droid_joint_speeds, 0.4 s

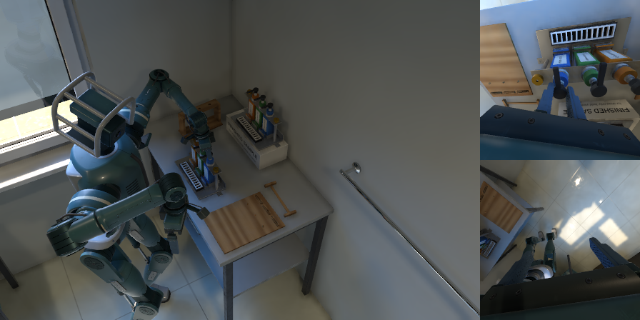R joints -10 134 37 95 -44 104 -151, 361 -317 517, 0 0 -100, 0 -100 0, 110. L joints 86 86 -93 136 -104 81 66, 335 334 193, 18 5 -98, -27 96 0, 24. Torso joints 449. Base. Camera 612 -1075 1640, -7 69 -72, 99 11 1

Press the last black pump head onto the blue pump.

[0.01, -0.01, 0.00, 0.01, 0.00, 0.00, 0.00, 0.00, 0.04, 0.01, 0.05, 0.02, 0.06, 0.06, -0.01, 0.87, 0.001, 0.000, 0.000, 0.000]
